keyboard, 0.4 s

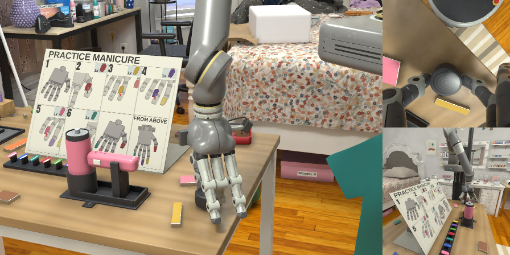R 28 524 1000, 0 100 0, 35 0 -94, 53, tips 0 -39 176, 30 103 173, 0 37 178, -30 109 169. Base. Camera 558, -1 35 94, 100 2 0

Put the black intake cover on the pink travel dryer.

> a12 r56 w2 x15 ring 0 -2 2
